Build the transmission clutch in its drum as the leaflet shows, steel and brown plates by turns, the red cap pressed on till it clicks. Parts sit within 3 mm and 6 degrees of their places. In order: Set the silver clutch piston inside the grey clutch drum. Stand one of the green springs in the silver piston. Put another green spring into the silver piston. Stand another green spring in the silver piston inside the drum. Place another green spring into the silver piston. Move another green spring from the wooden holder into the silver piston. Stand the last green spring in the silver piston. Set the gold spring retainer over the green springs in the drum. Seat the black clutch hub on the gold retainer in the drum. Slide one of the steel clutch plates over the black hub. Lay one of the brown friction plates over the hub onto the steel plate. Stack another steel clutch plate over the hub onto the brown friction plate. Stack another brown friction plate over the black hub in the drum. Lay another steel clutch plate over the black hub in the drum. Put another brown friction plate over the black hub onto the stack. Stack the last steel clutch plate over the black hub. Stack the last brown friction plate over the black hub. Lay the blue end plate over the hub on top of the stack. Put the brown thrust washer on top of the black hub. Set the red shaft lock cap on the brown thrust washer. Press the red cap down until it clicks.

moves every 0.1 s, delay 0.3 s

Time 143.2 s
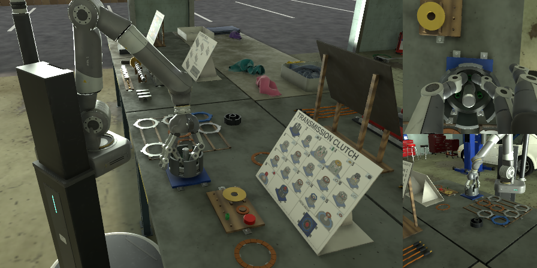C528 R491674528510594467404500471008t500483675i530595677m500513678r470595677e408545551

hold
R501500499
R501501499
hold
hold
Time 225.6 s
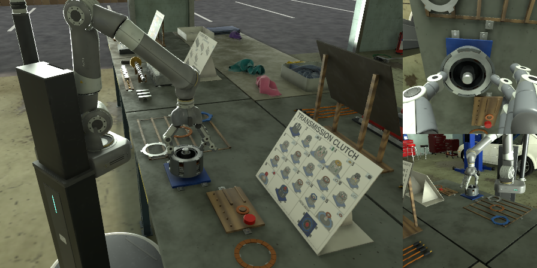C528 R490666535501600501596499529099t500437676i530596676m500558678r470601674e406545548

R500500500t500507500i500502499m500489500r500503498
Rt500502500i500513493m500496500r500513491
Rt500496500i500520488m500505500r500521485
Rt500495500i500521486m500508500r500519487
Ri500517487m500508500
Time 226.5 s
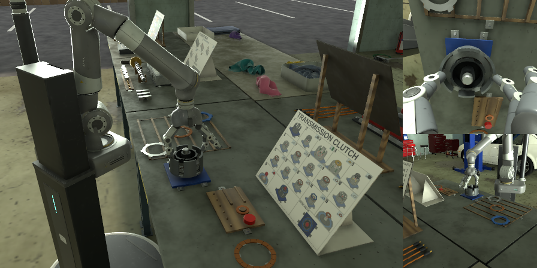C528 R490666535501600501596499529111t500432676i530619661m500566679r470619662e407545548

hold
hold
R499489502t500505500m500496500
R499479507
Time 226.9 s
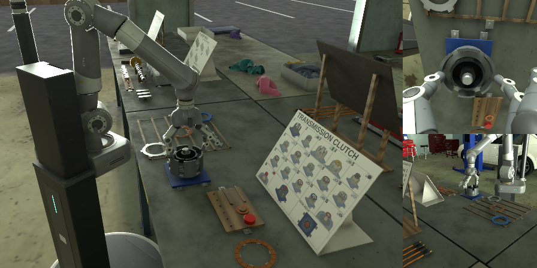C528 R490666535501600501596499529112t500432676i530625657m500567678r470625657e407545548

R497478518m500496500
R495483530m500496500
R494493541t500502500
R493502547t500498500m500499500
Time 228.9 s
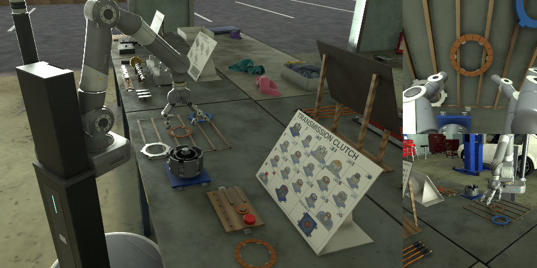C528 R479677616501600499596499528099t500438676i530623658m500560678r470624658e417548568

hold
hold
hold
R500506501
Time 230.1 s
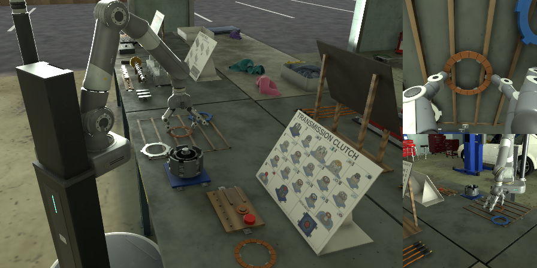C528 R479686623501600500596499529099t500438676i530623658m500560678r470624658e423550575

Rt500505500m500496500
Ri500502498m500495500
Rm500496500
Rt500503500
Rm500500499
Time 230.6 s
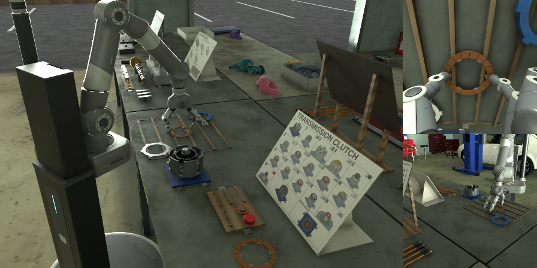C528 R479686623501600500596499529090t500442676i530622659m500555678r470624658e423550575

Rt500505500
Rt500503500i500502498m500495500
Rt500505500i500499501m500490500r500497502
R501500499t500507500i500495504m500486500r500493506
R501495497i500492506r500491507
R501488493i500492506r500493505
R503482482i500492506r500495504
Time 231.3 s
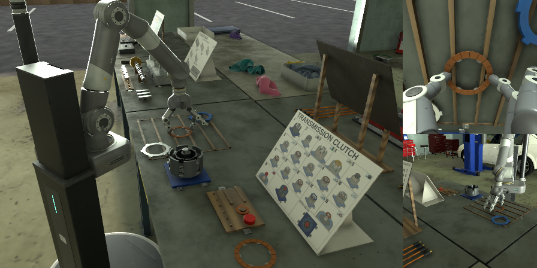C528 R479686623501600500596499529087t500444676i530620661m500554678r470620661e423550575

R505480470i500492505r500498501
R506480461
R507480456i500497502r500499500
R507480455i500495503r500495503
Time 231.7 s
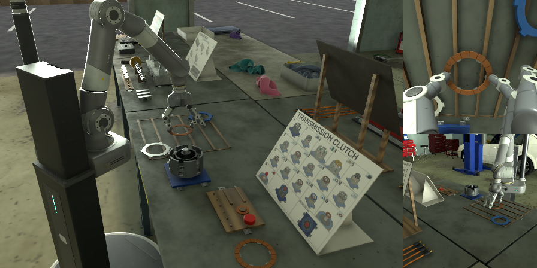C528 R479680617502600501596498529087t500443676i530611668m500553678r470609670e420549570

R507480454r500494504
R507481454i500497501r500494503
R508481454i500498501r500497501
R508481454i500498501r500499500
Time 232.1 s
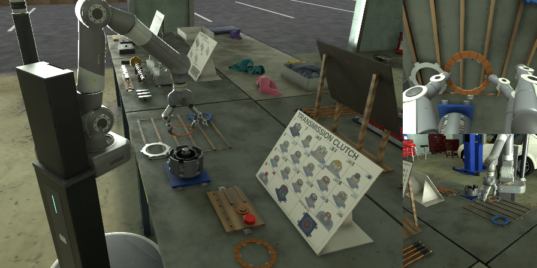C528 R482671598502600501596498529087t500443676i530604673m500553678r470605671e411546558

R508481453i500496502r500496502
R508482453
R508483453
R508486452
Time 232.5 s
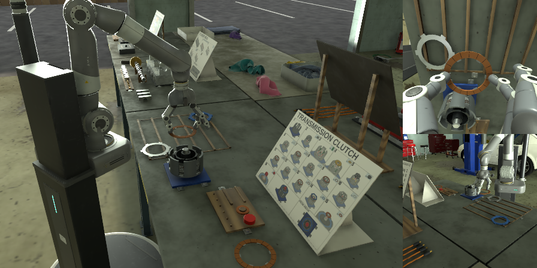C528 R484663577502600501596498529087t500443676i530600674m500553678r470601674e403545549

R508489451
R508494451i500498500r500498500
R508500454
R506508464i500498501r500498500
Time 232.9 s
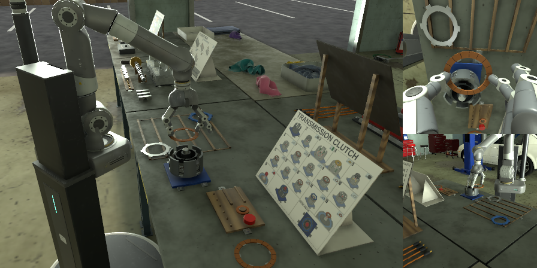C528 R487656555502600502596498529087t500443676i530598675m500553678r470597676e397545545

R504513477
R502516488
R501516495
R501509498
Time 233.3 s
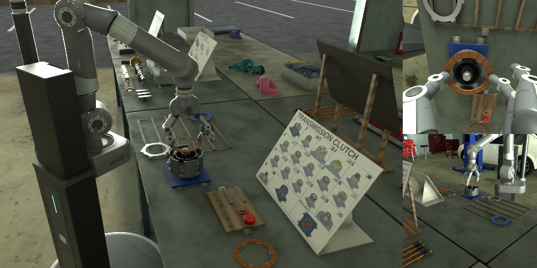C528 R489658537501600501596498529089t500442676i530596676m500554679r470594676e399545545

hold
hold
R500500500
hold
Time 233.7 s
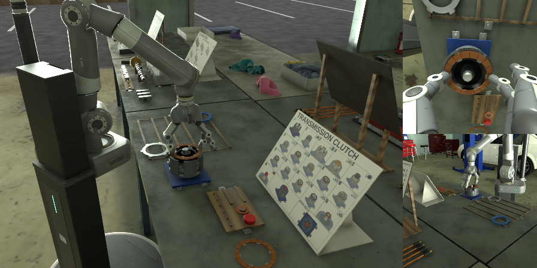C528 R490663535501600501596499529089t500442676i530595677m500554679r470594676e404545547

hold
R499500500500500501500
R498500501
R499500501500500501500
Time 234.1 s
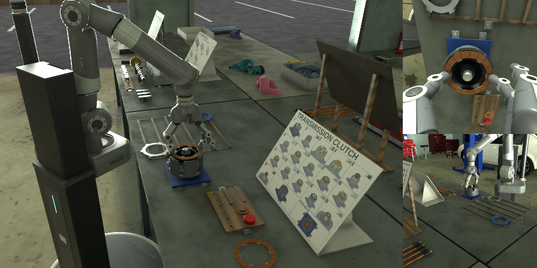C528 R490663535501600501596499529089t500442676i530595677m500554679r470594676e404545547

hold
R500501500
R500502500
R500503500
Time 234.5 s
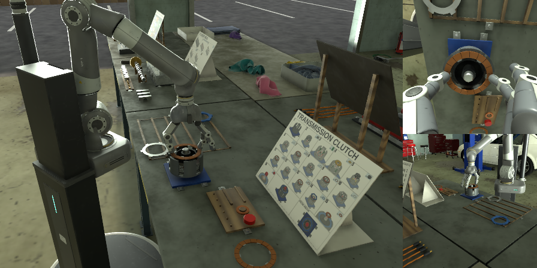C528 R489663535500600501596500529089t500442676i530595677m500554679r470594676e404545547

R500504500
R500505499
R500505499
R500503500
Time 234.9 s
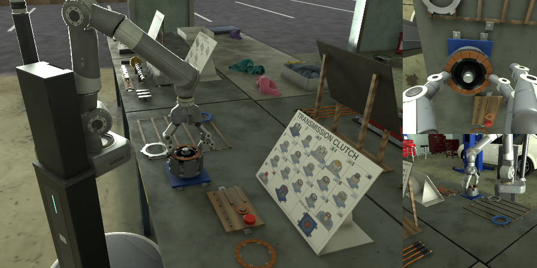C528 R489664535500600501596500529089t500442676i530595677m500554679r470594676e405545547

hold
hold
R500500500t500510500r500501500
Rt500506500i500507496m500492500r500508497
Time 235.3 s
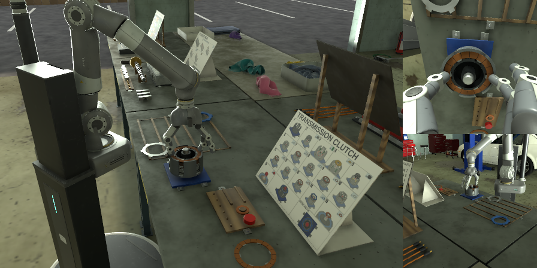C528 R489666535500600501596500529089t500442676i530595677m500554679r470594676e406545548

Rt500498500i500520488m500503500r500520489
Rt500491500i500520488m500510500r500522487
Rt500490499i500516489m500512499r500519487
Rt500492499i500513490m500509499r500512490
Rt500496500
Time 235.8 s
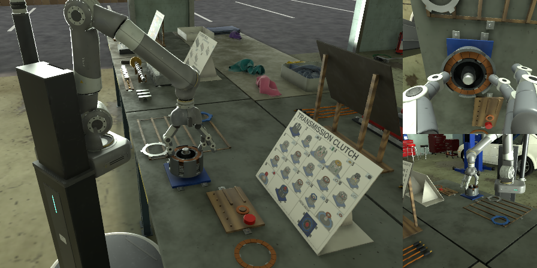C528 R489666535500600501596500529089t500442676i530603672m500555679r470603672e406545548

Rm500501500r500505496
Ri500502498
hold
Rr500501499
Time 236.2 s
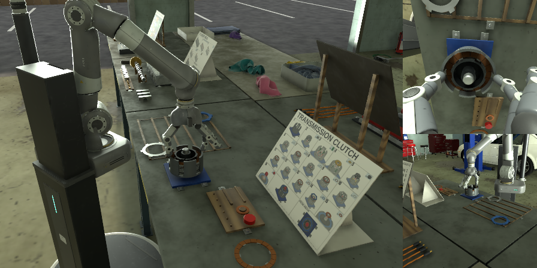C528 R489666535500600501596500529111t500432676i530623659m500566678r470620661e406545548

R500498500
R500491500
R500482500
R500473500
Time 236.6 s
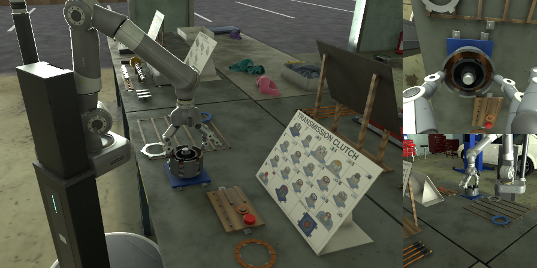C528 R489666535500600501596500529111t500432676i530624657m500566678r470625657e406545548

R500470500
R500475500
R500483501
R500491501
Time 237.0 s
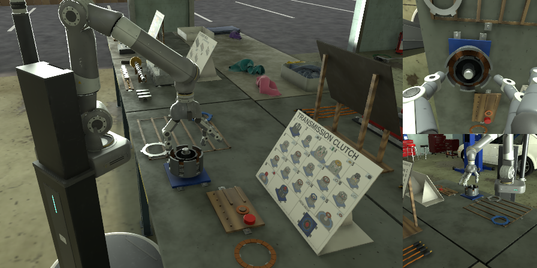C528 R489658535500600501596500529111t500432676i530624657m500566678r470625657e402545546

R500498500
hold
hold
B499500499
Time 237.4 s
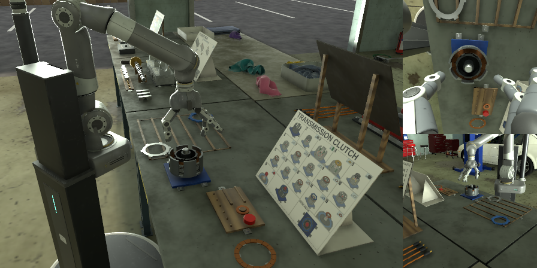C528 R489650535500600501596500529111t500432676i530624657m500566678r470625657e398545544

B495500489
B489500473
B482501460
B477501453
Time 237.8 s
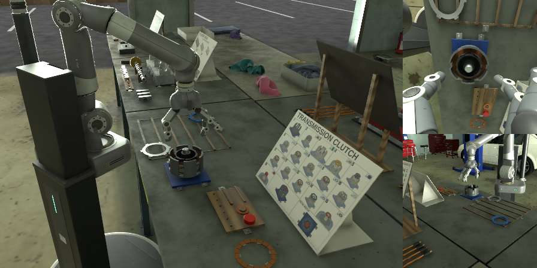C528 R489650535500600501596500528111t500432676i530624657m500566678r470625657e398545544

R499499499 B476501453
B478500458
B484500469
B492500484
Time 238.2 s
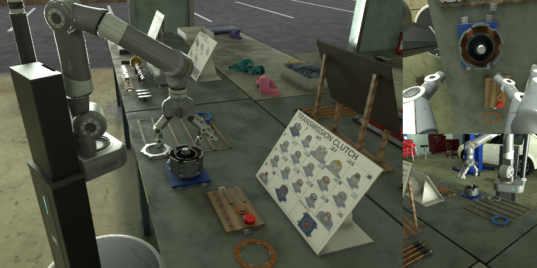C528 R483650516500600500599500515111t500432676i530624657m500566678r470625657e393545538

R501501502
hold
hold
hold
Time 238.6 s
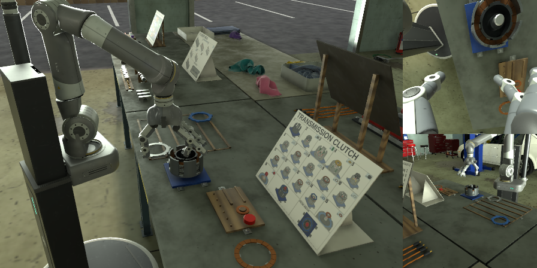C528 R474650501500600501600500505111t500432676i530624657m500566678r470625657e388545532

hold
hold
hold
hold
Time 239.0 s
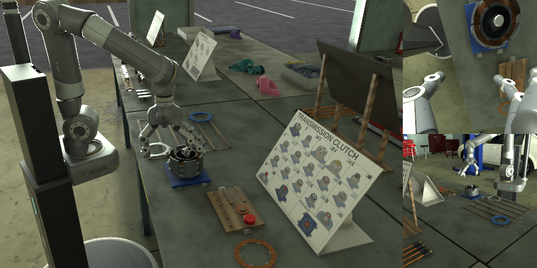C528 R475650502500600501600500505111t500432676i530624657m500566678r470625657e388545532

R499500502
R496498513500499500500
R493497526500498500500
R489499537500496500500
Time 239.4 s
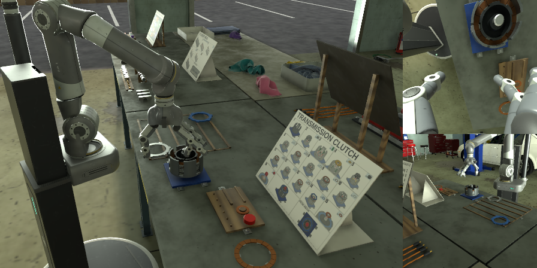C528 R475650502500600501600500505111t500432676i530624657m500566678r470625657e388545532

R487503544500495500500
R487509546500495500500
R487513545500496500500
R487516544501496500500
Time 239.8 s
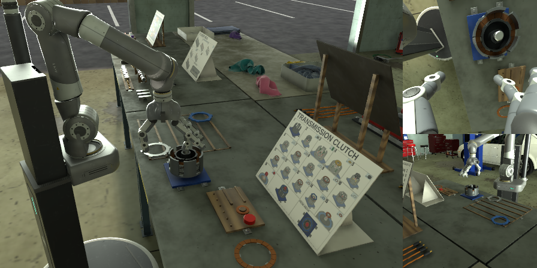C528 R472650512500600500600500508111t500432676i530624657m500566678r470625657e381546531

R487518544501496500500
R488519543501496499500
R488519543501496499500
R487519543501497500500
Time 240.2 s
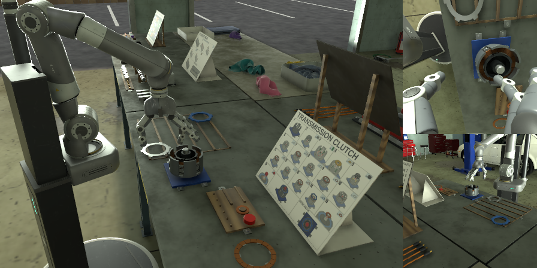C528 R467655533500600500599500515111t500432676i530624657m500566678r470625657e376547530

R487520543501496500500
R488520543502496500500
R488521542502496500500
R489522541501496500500
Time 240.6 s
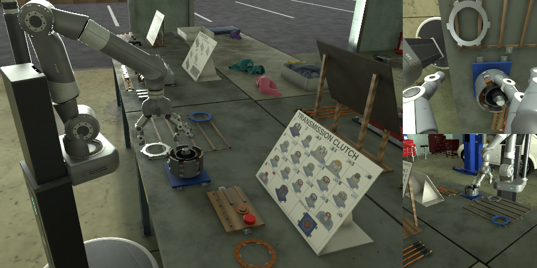C528 R461664552501600499598499520111t500432676i530624657m500566678r470625657e377546531

R490523537501496500500
R492523526
R496519514502499499500
R499511505
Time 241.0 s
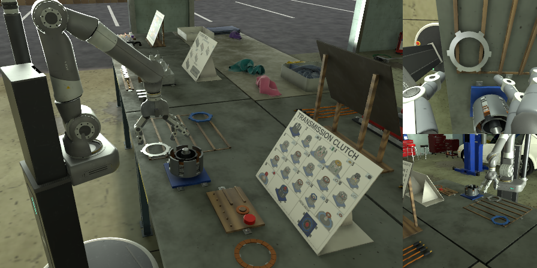C528 R457673571501600499596499527111t500432676i530625657m500566678r470625657e385545535

hold
hold
hold
hold
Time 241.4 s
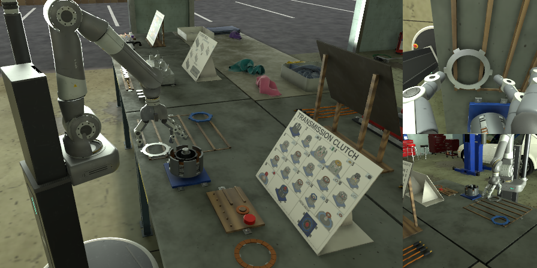C528 R454681579502600500596498529111t500432676i530624657m500566678r470625657e392545539

R500506501
R500512502500501500500
R500512502
R500509500
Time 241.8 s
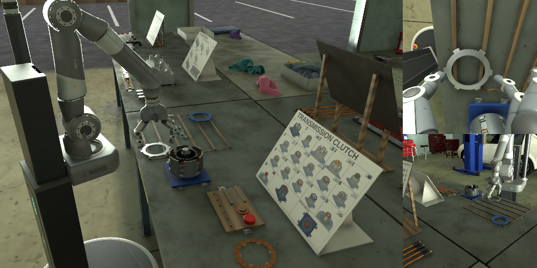C528 R454681579502600501596498529111t500432676i530624657m500566678r470625657e392545539

hold
hold
Rt500504500m500496500
R500501500t500505500m500495500
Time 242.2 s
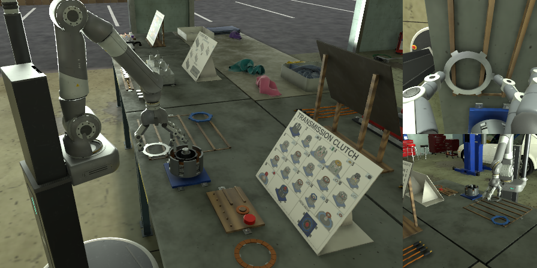C528 R454686579502600501596498528111t500432676i530625657m500566678r470625657e396545542

Rm500495500
Rm500494500
Rt500504500m500495500
Rm500496500
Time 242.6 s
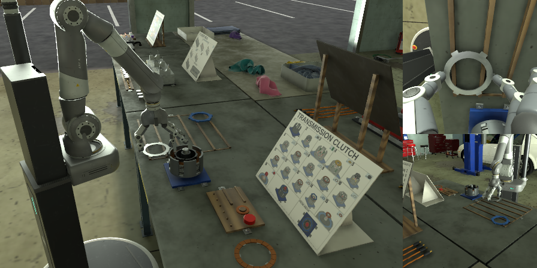C528 R454686579501600501596499528106t500433676i530625657m500563678r470625657e397545542

Rt500505500m500499500
Rt500505500
Rt500505500
Rt500505500
Rt500503501i500499501m500494501r500499501
Rt500505501i500495504m500489500r500495504
R501500500t500508501i500493506m500485500r500493506
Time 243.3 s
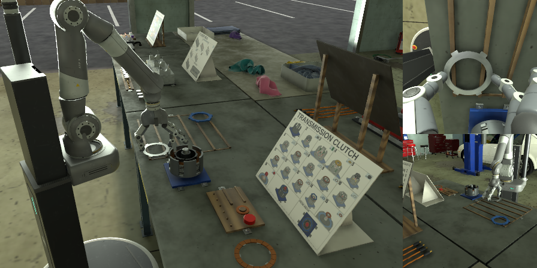C528 R454686579501600501596498528099t500437675i530624657m500560678r470625657e397545542

R501495499i500492506r500492506
R501488498i500492506r500492506
R502484497i500492506r500492506
R505481494i500492505r500492505
R512475487i500492505r500492505
R518468479i500492505r500492505
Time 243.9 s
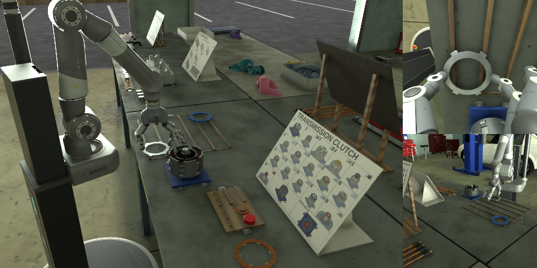C528 R455684579502600501596498528099t500437676i530615664m500558678r470615664e394545540

R523466473i500492505r500492505
R525467471i500492504r500492505
R527470469i500492504r500494503
R529473467
